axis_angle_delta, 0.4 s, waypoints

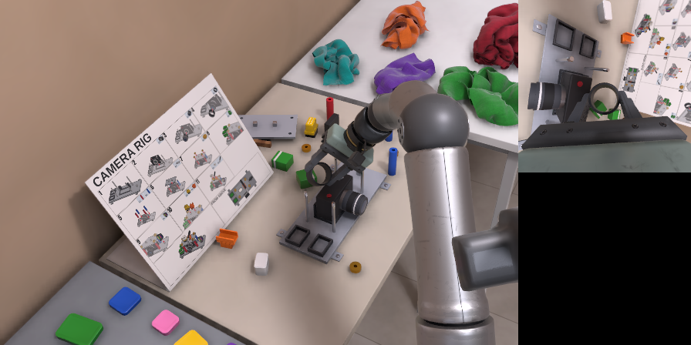R 498 -413 126, 57 28 -78, 72 29 63, 52. Base. Camera -17 444 1063, 46 -57 -68, -83 -55 -10

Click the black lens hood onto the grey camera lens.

position: -9.0 -1.1 0.0; rotation: -0.75 -0.37 0.54 33.2; gripper: 4.3
base: 0.0 0.0 0.0
